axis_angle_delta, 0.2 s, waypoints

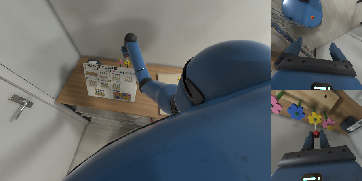R 697 -377 241, 42 -6 -91, 15 99 0, 23. L 138 215 113, 0 0 -100, 0 100 0, 94. Base. Camera 85 -38 864, 41 -29 -87, -58 -82 0

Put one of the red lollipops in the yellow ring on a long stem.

right position: 0.2 -0.1 -2.7; gripper: 0.0
left position: 0.0 0.0 0.0; rotation: 0.26 -0.87 0.41 0.4
base: 0.0 0.0 0.1
